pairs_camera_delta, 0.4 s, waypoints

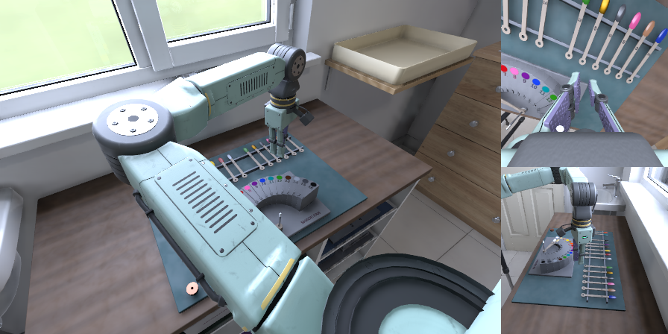R 87 -56 688, 4 72 69, 61 -56 55, 14. Base. Camera 546, -3 -71 -70

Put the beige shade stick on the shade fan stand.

position x=+31 y=-47 z=+92 rotation rx=+1.5 ry=+13.5 rz=+13.5 | base forward=+0 left=+0 turn_left=+0.0
